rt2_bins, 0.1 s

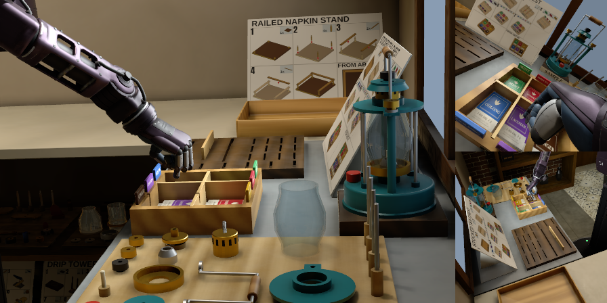R 421 -319 895, 0 23 -97, 99 -14 -3, 0, tips 18 36 68, 15 38 104, 5 37 62, -9 34 56, -19 32 50. Base. Camera 504 -1656 1263, 1 97 -24, 100 -2 -6

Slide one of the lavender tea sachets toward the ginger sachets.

0 128 128 120 130 128 128 255 128 128 128 128 128 128 128 128 128 128 128 128 128 128 128 128 128 128
